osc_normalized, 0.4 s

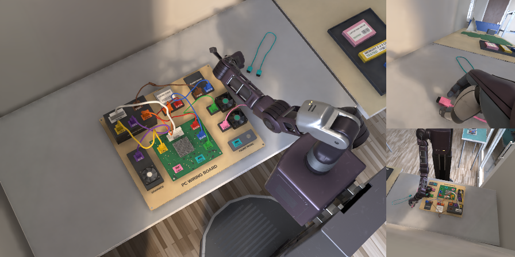R 598 -288 12, 50 -12 -86, -21 -98 1, 12, tips 13 22 104, 13 57 106, 6 36 62, -8 34 56, -18 33 50. Base. Camera -14 502 1583, 28 -29 -92, -66 -75 3

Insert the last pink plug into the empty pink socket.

[0.002, 0.003, -0.006, 0.000, 0.000, 0.000, 0.81, -0.006, 0.030, 0.001, 0.002, -0.036, -0.002, 0.000, 0.000, 0.000, 0.000, 0.000, 0.000, 0.000, 0.000, 0.000, 0.000, 0.000, 0.000]
